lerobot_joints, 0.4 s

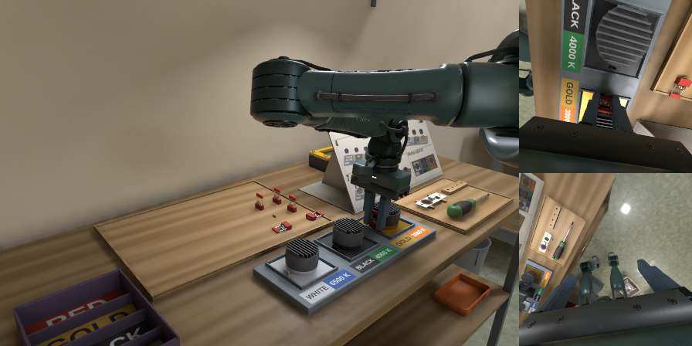R joints 117 36 -92 105 -65 98 -109, 399 -119 312, 0 0 -100, 0 -100 0, 110. L joints 77 87 -101 132 -107 73 2, 291 336 39, 0 0 -100, 72 70 0, 21. Torso joints 397. Base. Camera -494 521 447, 93 7 -37, 8 -100 1
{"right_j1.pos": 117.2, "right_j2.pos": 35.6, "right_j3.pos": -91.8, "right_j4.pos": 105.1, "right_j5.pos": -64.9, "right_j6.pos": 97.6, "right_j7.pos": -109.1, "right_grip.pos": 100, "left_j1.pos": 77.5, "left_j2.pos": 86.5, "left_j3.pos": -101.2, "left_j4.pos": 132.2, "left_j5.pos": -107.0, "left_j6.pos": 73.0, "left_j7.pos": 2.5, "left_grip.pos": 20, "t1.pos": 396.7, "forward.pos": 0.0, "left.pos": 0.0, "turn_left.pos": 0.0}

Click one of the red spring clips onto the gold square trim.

{"right_j1.pos": 117.1, "right_j2.pos": 35.4, "right_j3.pos": -91.8, "right_j4.pos": 104.8, "right_j5.pos": -64.9, "right_j6.pos": 97.6, "right_j7.pos": -109.2, "right_grip.pos": 100, "left_j1.pos": 76.1, "left_j2.pos": 85.7, "left_j3.pos": -101.9, "left_j4.pos": 131.1, "left_j5.pos": -108.3, "left_j6.pos": 71.4, "left_j7.pos": 2.6, "left_grip.pos": 0, "t1.pos": 396.5, "forward.pos": 0.0, "left.pos": 0.0, "turn_left.pos": 0.0}
